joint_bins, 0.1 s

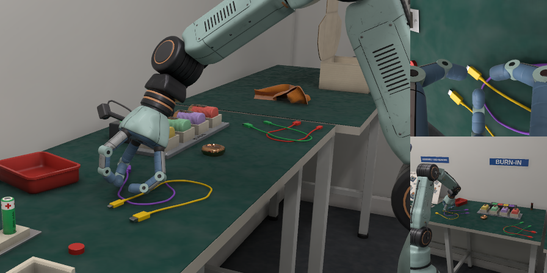R joints -1 5 107 41 49 86, 491 135 28, 19 51 -84, -30 -79 -54, 33, tips 0 -25 133, 21 12 133, -21 12 133. Torso joints 27. Base. Camera -41 950 381, 40 -88 -26, -91 -42 3

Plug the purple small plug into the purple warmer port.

128 128 128 128 128 127 47 128 132 128 125 126 128 131 126 128 128 128 128 128
